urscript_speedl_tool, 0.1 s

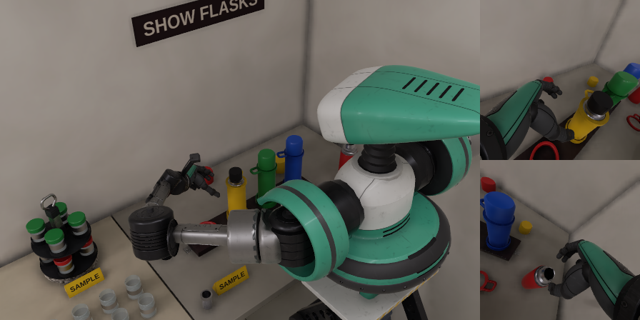R 353 890 1334, 0 100 0, -48 0 87, 56, tips 15 12 124, 24 82 125, 6 82 125, -10 40 67, -22 40 59. L -120 946 1142, 68 71 21, 30 0 -96, 80, tips 15 1 124, 24 -94 126, 6 -94 126, -10 -40 66, -22 -39 59. Base. Camera 1116, -2 60 80, 100 3 0

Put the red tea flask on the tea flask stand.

speedl(in_tool([0.009, -0.004, 0.043, 0.00, 0.00, 0.00]), a=5) # right
rq_move(108) # right
set_thumb([0.000, 0.000, 0.000]) # right
set_index([0.000, 0.000, 0.000]) # right
set_middle([0.000, 0.000, 0.000]) # right
set_ring([0.000, 0.000, 0.000]) # right
set_little([0.000, 0.000, 0.000]) # right
speedl(in_tool([0.000, 0.000, 0.000, 0.00, 0.00, 0.00]), a=5) # left
rq_move(43) # left
set_thumb([0.000, 0.000, 0.000]) # left
set_index([0.000, 0.000, 0.000]) # left
set_middle([0.000, 0.000, 0.000]) # left
set_ring([0.000, 0.000, 0.000]) # left
set_little([0.000, 0.000, 0.000]) # left
set_base([0.000, 0.000, 0.00])
